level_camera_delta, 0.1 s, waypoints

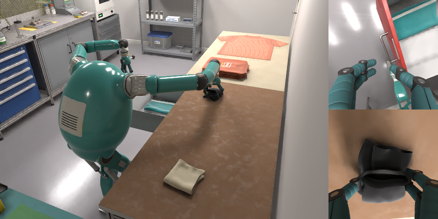R 316 901 1626, 7 99 16, -89 -1 46, 75, tips 0 -48 145, 12 53 145, -12 36 146. L -292 835 1825, 6 100 -7, 67 -9 -74, 30, tips 0 24 146, 12 -23 147, -12 -23 147. Base. Camera 1738, -1 53 85, 100 3 0

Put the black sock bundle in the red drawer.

R501503499500501500480t500504500i500493501m500494500 L500500500500501500501t500500500i500500500m500500500 B500500500
